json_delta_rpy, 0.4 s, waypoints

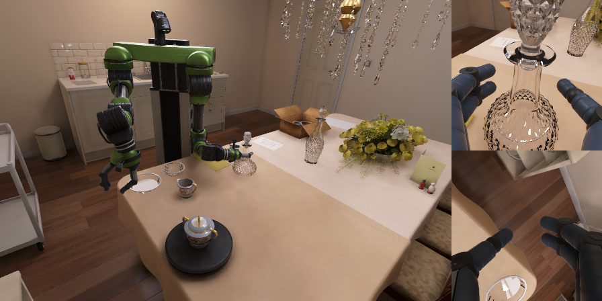R 737 71 243, 20 -36 -91, 24 -88 40, 32, tips 0 -25 146, 12 24 146, -12 24 147. L 180 494 148, -85 49 -21, 50 87 0, 73, tips 0 46 146, 12 -45 147, -12 -45 147. Camera 1352 495 735, -89 -8 -45, -11 99 5

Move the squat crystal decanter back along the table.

{"right": {"position": {"x": 0.4, "y": -0.1, "z": 0.0}, "thumb": {"thumb_x": 0.0, "thumb_y": 0.5, "thumb_z": 0.1}, "index": {"index_x": 0.0, "index_y": -0.8, "index_z": 0.1}, "middle": {"middle_x": 0.0, "middle_y": 0.2, "middle_z": 0.2}}, "left": {"position": {"x": -15.9, "y": 8.4, "z": -4.1}, "rotation": {"roll": 0.0, "pitch": 0.0, "yaw": -0.2}, "grip": 0.48, "thumb": {"thumb_x": 0.0, "thumb_y": -6.1, "thumb_z": 0.0}, "index": {"index_x": 0.0, "index_y": 6.1, "index_z": 0.0}, "middle": {"middle_x": 0.0, "middle_y": 4.7, "middle_z": 0.0}}}
